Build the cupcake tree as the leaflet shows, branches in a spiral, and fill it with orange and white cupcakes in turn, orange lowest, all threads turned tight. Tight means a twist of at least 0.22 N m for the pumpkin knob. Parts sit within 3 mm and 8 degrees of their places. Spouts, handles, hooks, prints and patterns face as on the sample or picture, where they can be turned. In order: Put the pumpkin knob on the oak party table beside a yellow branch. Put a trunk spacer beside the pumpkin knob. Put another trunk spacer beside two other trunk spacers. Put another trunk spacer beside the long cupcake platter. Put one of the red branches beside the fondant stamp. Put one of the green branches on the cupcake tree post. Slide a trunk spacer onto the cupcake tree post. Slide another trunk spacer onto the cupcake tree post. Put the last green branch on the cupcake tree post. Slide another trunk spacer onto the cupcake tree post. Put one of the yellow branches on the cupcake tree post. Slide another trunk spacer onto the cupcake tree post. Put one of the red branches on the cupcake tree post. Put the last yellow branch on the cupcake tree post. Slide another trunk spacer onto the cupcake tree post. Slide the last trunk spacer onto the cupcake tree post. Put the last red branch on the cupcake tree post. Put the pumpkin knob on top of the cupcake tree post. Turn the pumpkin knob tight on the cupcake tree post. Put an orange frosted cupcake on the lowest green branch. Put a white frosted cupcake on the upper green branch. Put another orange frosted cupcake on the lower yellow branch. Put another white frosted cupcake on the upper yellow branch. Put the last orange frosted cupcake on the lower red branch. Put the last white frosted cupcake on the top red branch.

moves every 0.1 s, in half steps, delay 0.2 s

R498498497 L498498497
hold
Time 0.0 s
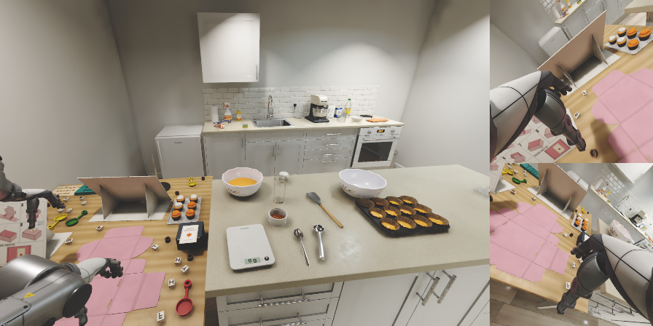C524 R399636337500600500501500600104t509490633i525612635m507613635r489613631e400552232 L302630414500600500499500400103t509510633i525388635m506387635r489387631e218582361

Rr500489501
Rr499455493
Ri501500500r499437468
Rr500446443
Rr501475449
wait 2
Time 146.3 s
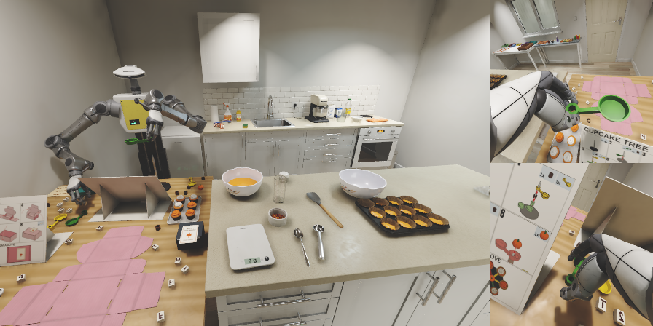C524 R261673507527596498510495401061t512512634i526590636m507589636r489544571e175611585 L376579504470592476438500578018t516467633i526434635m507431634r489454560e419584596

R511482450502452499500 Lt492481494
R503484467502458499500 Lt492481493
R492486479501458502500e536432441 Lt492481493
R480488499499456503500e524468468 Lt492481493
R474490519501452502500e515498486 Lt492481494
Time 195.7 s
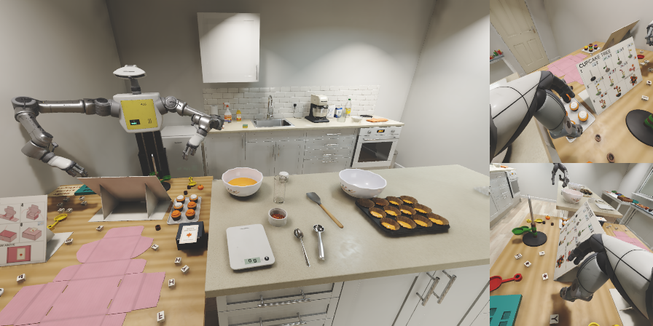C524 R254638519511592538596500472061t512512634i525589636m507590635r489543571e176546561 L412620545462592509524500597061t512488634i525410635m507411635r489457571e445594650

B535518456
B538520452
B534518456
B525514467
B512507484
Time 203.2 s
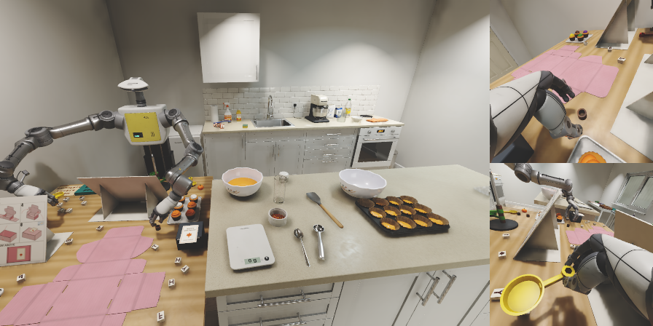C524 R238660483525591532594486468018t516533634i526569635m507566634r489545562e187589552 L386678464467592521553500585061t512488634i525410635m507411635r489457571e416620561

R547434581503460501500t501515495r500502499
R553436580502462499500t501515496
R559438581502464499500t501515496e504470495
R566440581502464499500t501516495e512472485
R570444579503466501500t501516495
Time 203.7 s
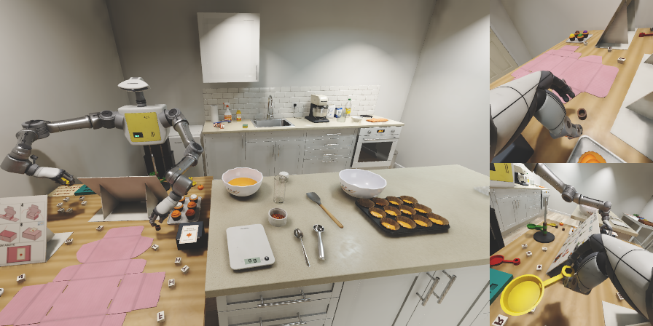C524 R250642505511592539599486504018t516533634i526569635m506566634r489547560e182579556 L386678464467592521553500585061t512488634i525410635m507411635r489457571e416620561

R573448577503468501500t501515495
R579452575502470499500t501515496
R585454574502474499500t501514496m500496498e535490466
R590458573502476499500t501514496e542488461
R593462571502476499500t501514496e550492456
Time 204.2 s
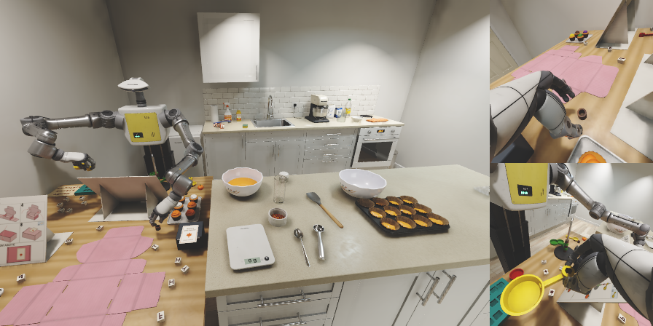C524 R269628525499591541593487533018t516533634i526569635m506566634r489547560e185572554 L386678464467592521553500585061t512488634i525410635m507411635r489457571e416620561

R595466570502476499500t501515495
R595468567502478499500t501515495
R597470566502480499500t501515495
R599474565501482497500t501516495i498489497m500495498e584500449
R599478562501482497500t501517495m500494498e596492450
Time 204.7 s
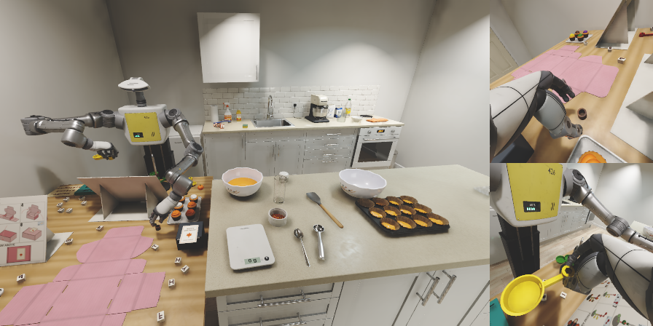C524 R294619543489591540584487553018t516533634i526569635m506566634r489547560e199570542 L387678464467592521553500585061t512488634i525410635m507411635r489457571e416620561

R602478563502482499500t501518495i498488497
R602482563500484500500t501518494i498488496
R601488561499486498500t501517495
R603496560501486497500t500515496i498490497m500495498e618506472
R600502557501486497500t500514496m500496498e620506480
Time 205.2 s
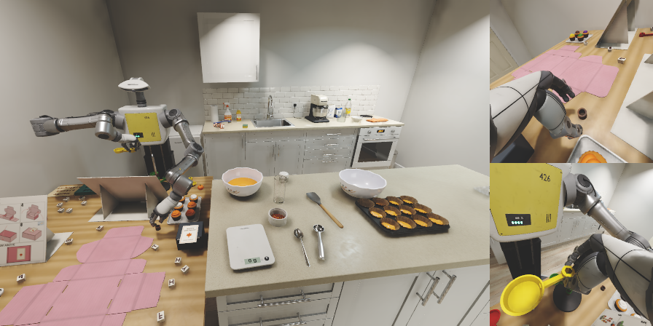C524 R322614560482591537574487567018t516533634i526569636m506566634r489547560e225568529 L387678464467592521553500585061t512488634i525410635m507411635r489457571e416621561

R579516545501488497500t500513496i498491497e600516489
R554528532501494497500t500512497m500497499e566520496
R527522516499498498500t500512497i499492498e535514499
R506506506499500498500t500512497e512508500
Rt500511497i499493498m500498499e502508499
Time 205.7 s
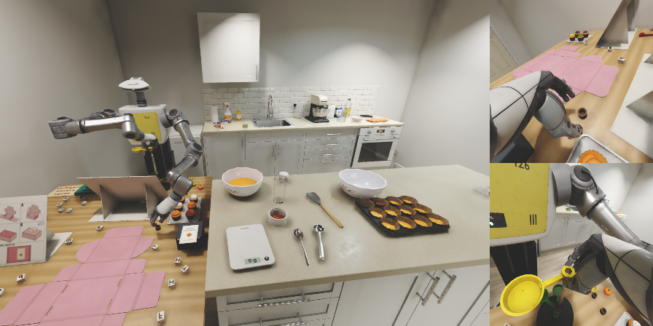C524 R343618571478591536566486574018t516532634i525568635m506566634r489547560e252570523 L387678465467592521553500585061t512488634i525410635m507411635r489457571e416620561

Rt500507498i499494498m500499499
Rt500507498
Rt500507498
Rt500509498
R497498502t500512497i498493498m500498500
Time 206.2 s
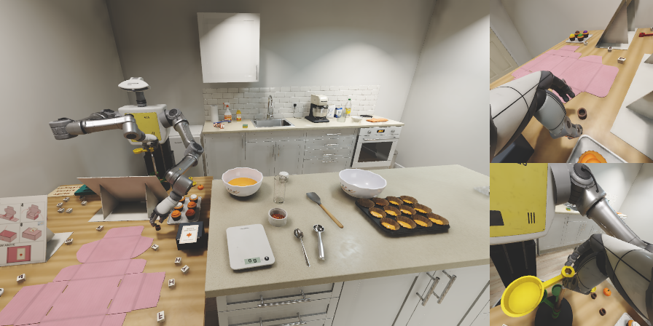C524 R343618571479591536566486574019t515532634i526568635m506566634r489547560e254570523 L387678465467592521553500585061t512488634i525410635m507411635r489457571e416620561

R494498502t500513497
Rt500513497i498491498m500497500
Rt500512497m500497499
Rt500511497i499491498
Rt500509498i499493498m500498499
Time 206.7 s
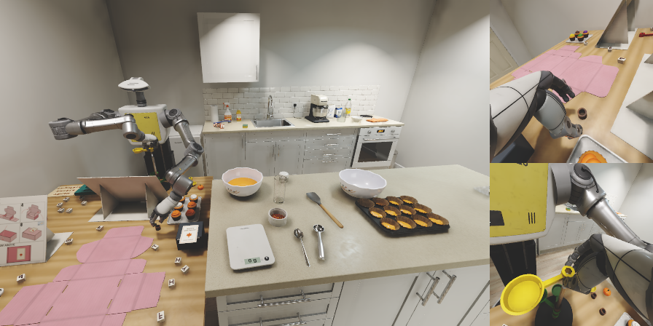C524 R343618571479591536566486574018t516533634i525569636m506566635r489547560e253570523 L387678465467592521553500585061t512488634i525410635m507411635r489457571e416620561

R497504502496502498500t499506498i499494498m500499499 L491504504t501496500i500504500m500503500
R497512499490506495500t499505499m501500500r500499501 L476516503t501493500i500507500m500507500
R497520499488506496500t499505498i499495498r500499502 L469530503t502490500i500510500m500510500
R496524500493504497500t500507498 L475538502t502489500i500511500m500511500
R497526502t500509498 L485542502t502490500i500511500m500511500
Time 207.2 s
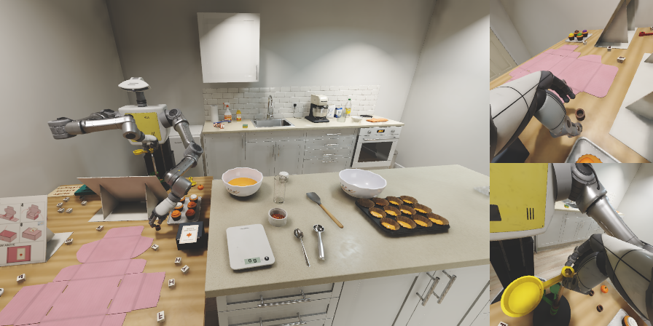C524 R343620570482593532568488573020t515531634i526568635m507566634r489546561e252570523 L384681465467592521553500585052t513483634i525415635m507415635r489457571e415621561

R498526501t500511497i499494498m499498499 L492542503t501491500i500511500m500511500
R499526503t500513497i499492498m499497499r500500499e500510500 L495532503t501492500i500505500m500510500
R499526503t500512497e500514500 L498512504t501492500i500505500m500505500
R497528502t500513497r500501498e502518499 Lt500498500i500504500m500503500
R497536502t500512497e502522499 Lt500502500i500501500m500501500
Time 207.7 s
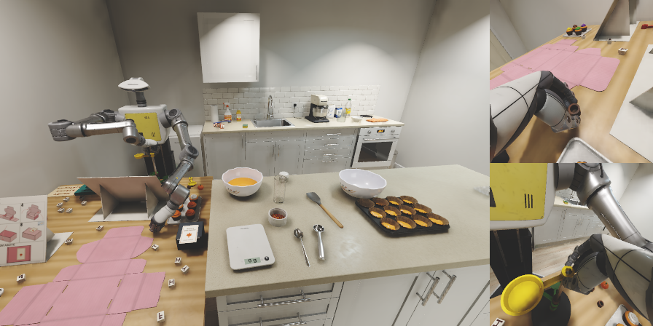C524 R343628570483594531568489572019t516532634i526568635m506566635r489546562e251572523 L381691464467592521553500585022t515469634i526430635m507432635r489457571e408624559

R498554501503500501500t500511497 Lt500494498i499504498m499505498r500499499
R499576498508500502500t500511497 Lt501483495i499507497m499507497r500500497
R499590498509500503500t500508498i499493498m500498499 Lt502478493i499510497m499509496
R497594499507500503500t500508498e512568507 Lt501483495i499508498m500506498r500500497
R498586501t500509498e510556508 Lt501482494i498509497m500508497r500500497
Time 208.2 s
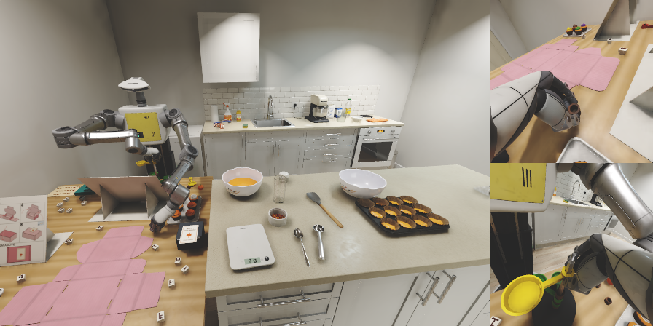C524 R343644570482592535569487572019t516533634i526569636m506566635r489547560e252582523 L381691464467592521553500585018t516467634i526432635m506434634r489457569e407624559

R498568501t500510497i498492498m500497499e507544507 Lt501485495i498508497m500507497r500500497
R497544502t500510497 Lt501483494i498510497m500508497r500499497
R497518502t500509498m500498499 Lt500489497i499507498m500505498r500499497
Rt500507498i499492498 Lt500487496m500506498r500499497
Rt500510498i499491498m500497499 Lt500488497m500505498r500499497
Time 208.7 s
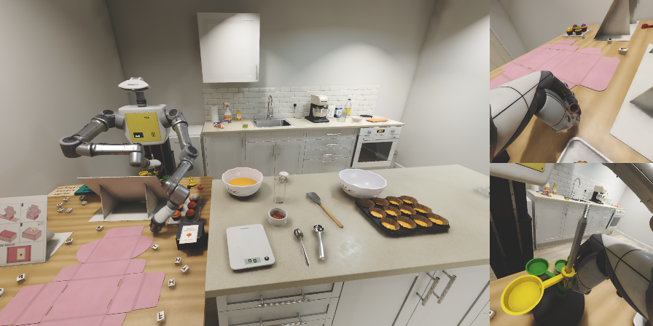C524 R343662570481591537569486571019t516533634i526569636m506566634r489547560e255596525 L381691464467592521553500585017t516466633i525432635m507434634r489456565e408624559

Rt500512497i498490497m500496499 Lt500488497
Rt500513496 Lt500488497r500499498
Rt500512497 Lt500488496r500498499
Rt500511497 L496496505t500488496
Rt500511497 Lt500488496
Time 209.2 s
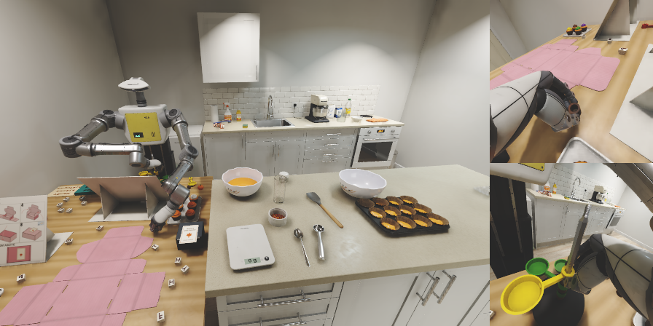C524 R343662570481591536569486571018t516533634i526569636m506566635r489547560e255596525 L381691464467592521553500585018t516467634i526431635m507434634r489455561e408624559

Rt500510497m500497499 Lt500488497
Rt500510497 Lt500488497
Rt500510497 Lt500488497
Rt500508498i499493498m500498499 L498490504t500488496
Rt500503500i500498500m500499500 L504462507500504500500t500488496
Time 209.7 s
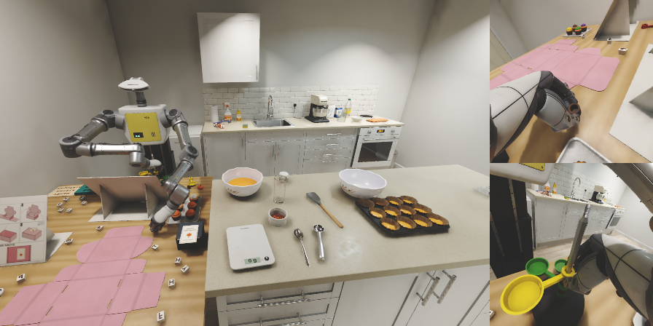C524 R343662570481591536569486571018t516533634i526569636m506566635r489547560e255596525 L381691465467592521553500585018t516467633i526431635m507434634r489453560e408624559

Rt500499500i500501500m500501500 L513432513499510503500t500488496
L531416523498522504500t500487496m499506498
R499494498t500499500i499501500m500501500 L549416535499534506500t500485495i499509497m499507497
R509472480500504500500t500499500m500502500 L556428547499542506500t500483495i499510497m500508497
R515448460498510501500t500497500i500502500m500503500 L558444558500546507500t500482494
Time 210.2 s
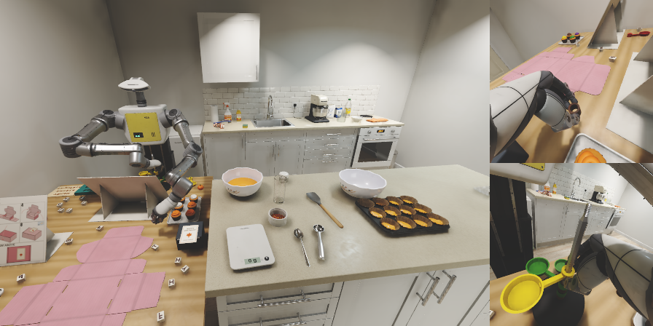C524 R343662570481591536569486571021t515531634i526571636m506567635r489547560e255596525 L387677468468592523563502578017t516467633i526431635m507434634r489453560e414621561

R500432441497522502500t499493500i500506499m500508500r500499503e471450492 L555458567502548506500t500481494i498511497m500509497
R477428431497534502500t498490500i500509499m500511500r500497506e435442494 L549464576502548506500t500480494
R454434432497542502500t498489500i500510499m500513500r500497507e408446502 L537470588502548503500t500480494m499509496
R439444435498546504500t498489500i500510500m500513501r500498507e399448510 L527474597501546502500t500480494
R430452438498546504500t498490500i500510500m500511501r500499505e395446517 L511480607501544502500t500481494
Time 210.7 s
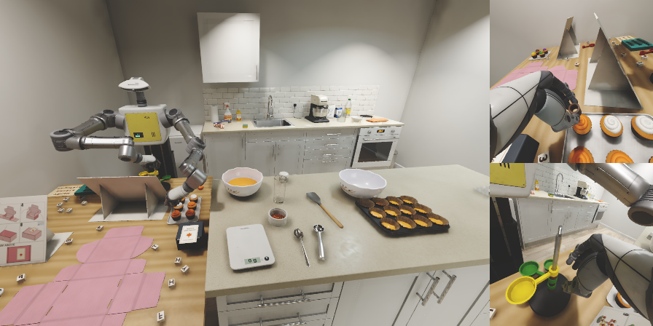C524 R343649557486592538580488559035t514525634i525577636m506574635r489545563e247586524 L402666482475591534587506548017t516466633i526432635m507434635r489453560e420611559

R427458442498546504500t499494500e396448526 L500484612502540499500t500481494e558520560
R426462443499546506500i500503500r500500502e401450535 L486484611501536497500t500481494e563502564
R423464443499546506500 L471480611502534499500t500480493e556496561
R420466442499546506500 L460476609502532499500t500480493e545494552
R420464442499546506500 L450472603502530499500t500480493e540478541
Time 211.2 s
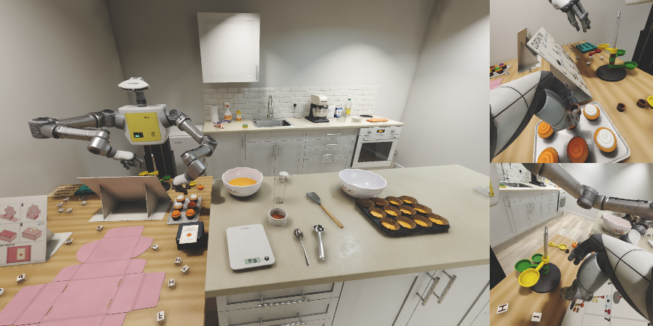C524 R325636540500592539598492519061t512512634i525590635m506589636r489543570e218570531 L406661510492591540599504511017t516466634i526432635m507434635r489453560e438614576

R422464441499544506500 L441464597502530499500t500481494e530478533
R422464438499544506500 L433458593502528499500t500481494e518486521
R424464437500544507500 L428452584500526500500t500481494
R425464434500542507500 L424446575500526500500t500481493
R427464430500542507500 L422442567501526502500t500481493
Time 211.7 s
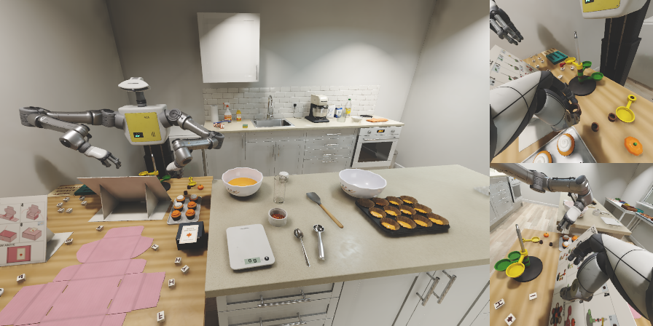C524 R302625522513593535596498471061t512512634i525590635m506589636r489543571e196557546 L391651540507592539598501480017t516466634i526432635m507434635r489453560e449610589

R430466428500542507500 L418438562501526502500t500481493
R433470424499542506500e482476528 L416436558501524502500t499481494
R433476424499542506500 L416434554503524501500t499481494
R435488425502544506500 L415432549503524501500t499481494
R438504426500546504500 L411432547501524502500t499481494
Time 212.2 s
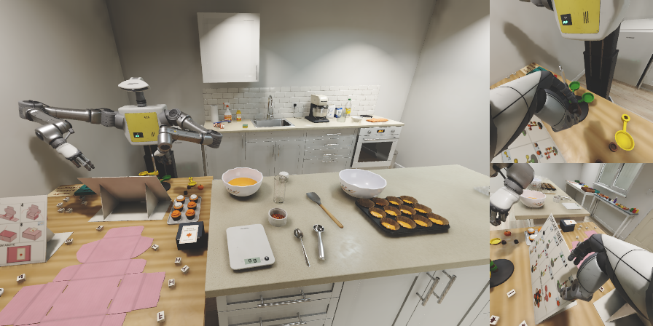C524 R284617503521593530579502438061t512512634i525590635m506589636r489543571e186550558 L372637556516592535591500459017t516466633i526432635m507434635r489453560e447606583

R442528432499548503500 L409436544501524502500t499481493
R448548441499548503500 L411444543501524502500t499480493
R453566452499548503500 L423468535501520502500t499481493
R457578463498548501500 L443492527501514502500t499481494
R459582474496548500500 L470502517501508502500t499481494m500509496
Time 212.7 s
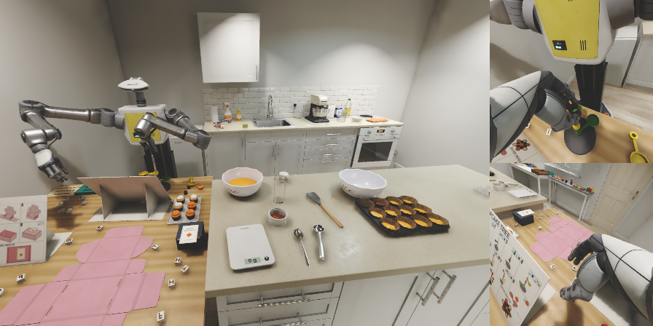C524 R266623482530593519540506409061t512512634i525590635m506589636r489543571e184550561 L347619569525592529577499437017t516466633i526432635m507434635r489453560e431601564

R459586481496548500500 Lt498484495i498510497m500507497
R455586486497548499500 L500498504501500502500t498487497i499508498m500506498
R452584488496548498500 L501498502t498487497
R444578491494550499500 Lt498487496
R439572494496552498500e490560506 Lt498487496i498507498
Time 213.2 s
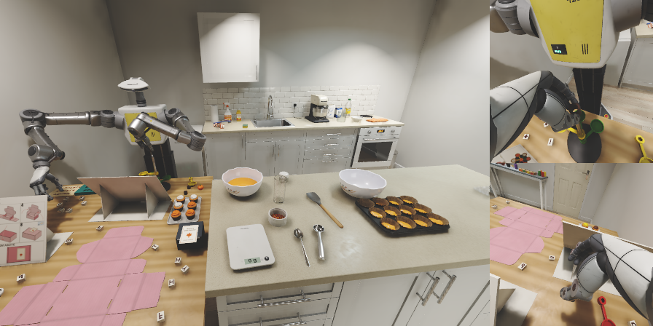C524 R252645474535594503495505400061t512512634i525590635m506589636r489543571e180564561 L341619571527592529574500433017t516467634i526432635m507435635r489453560e424601558

R433560495496552498500e492546505 Lt498488496m500505498
R428550499496550500500 Lt498488497
R425542501496550500500 Lt498488497
R421542499497552499500 Lt498487496
R419540500497550499500 Lt498487496
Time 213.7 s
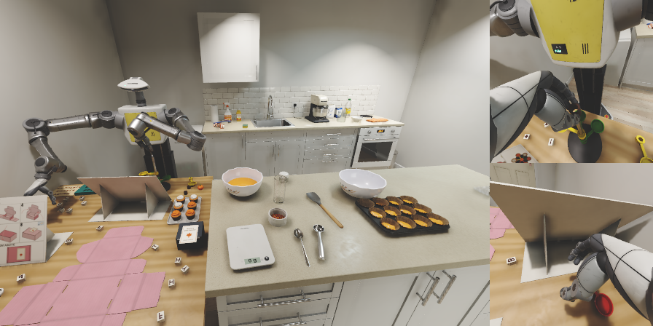C524 R233663472533593483449502414061t512512634i525590635m506589636r489543571e176578564 L341619571526592529574500433018t516467634i525432635m507435635r489453560e424601558

R422542500496548500500e503528498 Lt498487496
R441544500497536502500 Lt498488496
R461546501498524501500 Lt498487496
R481530503498512501500 Lt498487496
Lt498487496
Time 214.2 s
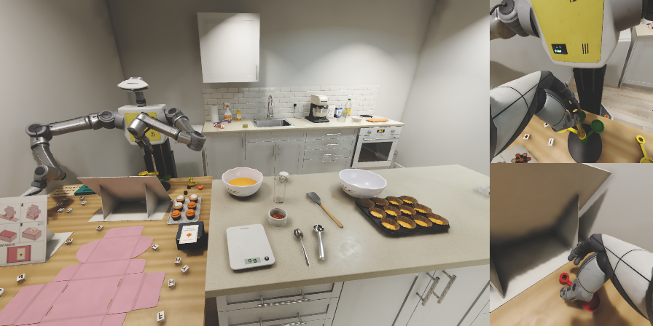C524 R213675471523592469419500441061t512512634i525590635m506589636r489543571e175587566 L341619571526592529574500433018t516467634i525432635m507435635r489453560e424601558

R502498503501502502500 Lt498486496
Lt498486496
R504496502500500500500 Lt498486496m499506497
Lt498486496
Lt498486496
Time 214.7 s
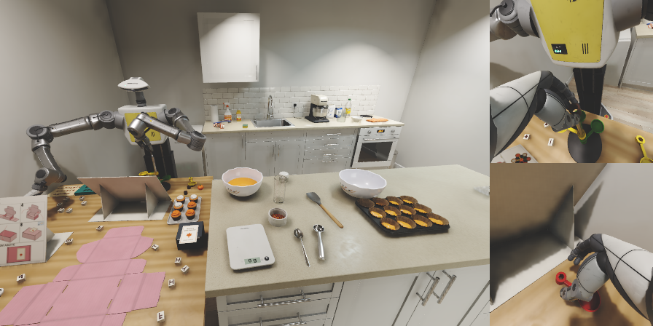C524 R211678471522592468417500444061t512512634i525590635m506589636r489543571e176590566 L341619571526592529574500433017t516467634i525432635m507434635r489453560e424601558

L504500502t497486496
R504496502 Lt497486496
L504500502t497486496
L504500502t497486496
Lt497486496
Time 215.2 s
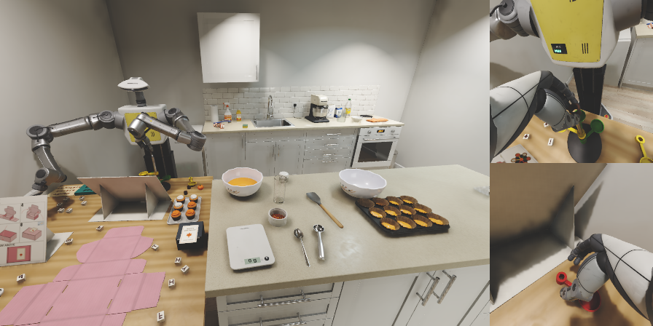C524 R211677471522592468417500444061t512512634i525590635m506589636r489543571e176589566 L342619571526592529574500433017t516467634i525432635m506435635r489453560e424602558

Lt497486496
R502504496t501504500i500497500m500497500 L502500503496500505500t497486496
R502518485t501507500i500493500m500493500 L504506502488500510500t497486496
R503530479t502510500i500490500m500490500 L504512500484500512500t497486496
R504538483t502511500i500489500m500489500 L506518501488500510500t497486496
R502542492t502510500i500489500m500489500 L502524503493500507500t497486496
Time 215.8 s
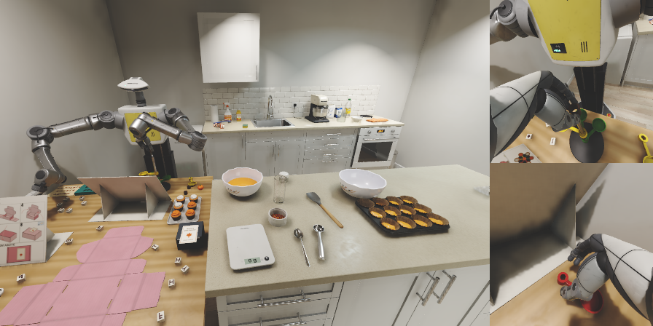C524 R211680469522592468417500444055t513515634i525587635m506587636r489543571e177591564 L342620571523594525574500433017t516467634i525432635m506435635r489453560e425603560

R501542497t501509500i500489500m500489500e517530486 L499526503t496486496
R500532500t501509501i500489500 L501526502t496486496
R501514502t501508501i500494500m500494500 L502524503t496486496
Rt500500499i500496500m500496500 L502528503t496486496m500505498
Rt500506497i499496498m500496498r500500499 L502532503t496486496
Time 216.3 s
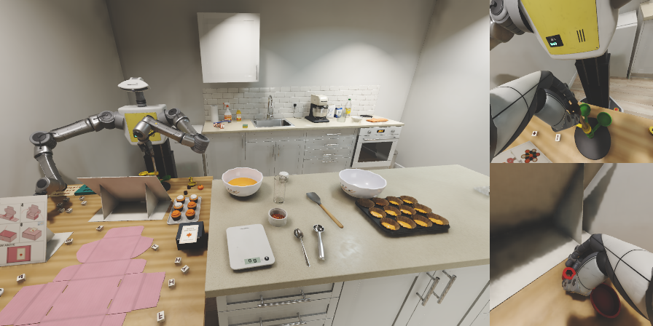C524 R211690466522592468417500444026t515529634i526571636m506571636r489543571e181599561 L342626570518597519574500433017t516467634i525432635m506435635r489453560e428608563

Rt501514495i499492497m500493496r500500497 L501542502502500499500t496487496
Rt501516496i499494498 L500558500507500493500t496487496
Rt501515496i499494498m500495498r500500497 L499572498512500490500t496486495i499508497
Rt501515496r500500497 L499578498514500489500t496483495i499509497m500507497
Rt501514496i499493498m500494498r500500497 L500576500508500490500t497481494i499510497m500508497
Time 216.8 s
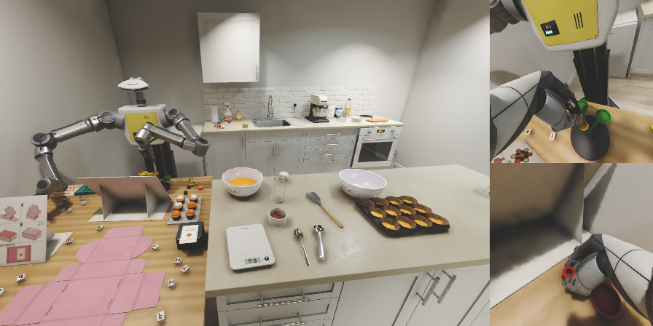C524 R212691466522592468417500444020t515531634i526567635m507567635r489543569e181599561 L342638570520595522574500433017t516467634i525432635m507435635r489453560e427615566

Rt501514496r500500497 L501566502502500496500t497480493i499511496m500509496
Rt501514496r500501497 L502544503t496481493
Rt501514496r500501497 L502520503t496484495i498510497m500508497
Rt501514496r500501497 Lt496482494i498510497m499508496
Rt501514496r500501498 Lt496481494m499509496
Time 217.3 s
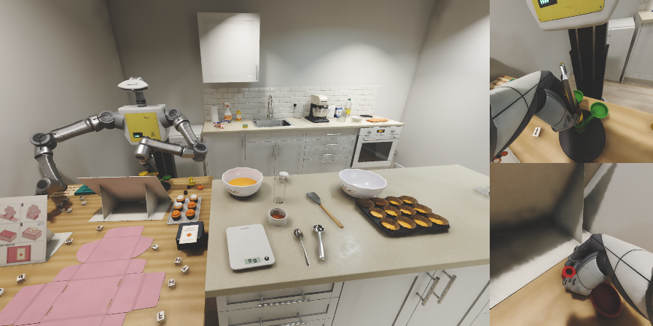C524 R211691466522592468417500444020t516532634i526568635m507568635r489544564e181599561 L342657570526592530574501433017t516467633i526432635m507434635r489453560e424625569

Rt501514496r500501498 Lt496481494i498511497
R501496502500498500500t501513496r500502499 Lt497484495i498509497m500507497
R508472502503492501500t501513496 Lt498493498i499504499m500503499
R517440504504484500500t501513496 Lt500501500i500499500m500499500
R529424508507470500500t501513496
